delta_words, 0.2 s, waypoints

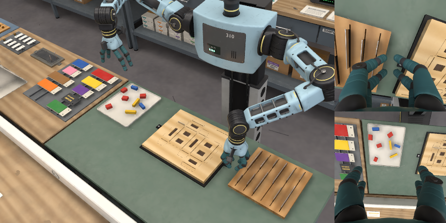R -307 829 1236, 0 100 0, 81 0 -58, 112, tips 19 -66 131, 19 66 131, -19 66 131, -19 -66 131. L 150 1060 826, -2 100 1, -90 -2 44, 12, tips 19 14 131, 19 -14 131, -19 -14 131, -19 15 131. Base. Camera 1124, -7 68 73, 99 10 0

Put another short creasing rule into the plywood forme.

R right 0 tipaway 0 L right 22 down 2 near 26 tipnear 1 cw 11 open 1t500500500i500500500m500500500r500500501
